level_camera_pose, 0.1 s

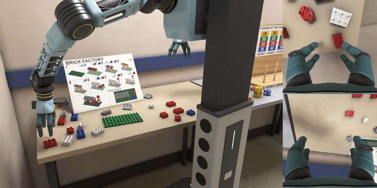R 221 253 1306, 0 100 0, -84 0 -55, 112, tips 19 -66 131, 19 66 131, -19 66 131, -19 -66 131. L -394 445 804, -9 100 -2, 23 0 -97, 57, tips 19 37 131, 19 -37 131, -19 -37 131, -19 37 131. Base. Camera 510, -1 35 94, 100 2 0
R555563576500600500416500445112t500500500i500500500m500500500r500500500 L401611451491600498523500403057t500500500i500500500m500500500r500500500 B500500500

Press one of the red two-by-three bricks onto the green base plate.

R555563577 L401611450491600502481500402057i500499500m500499500r500501500
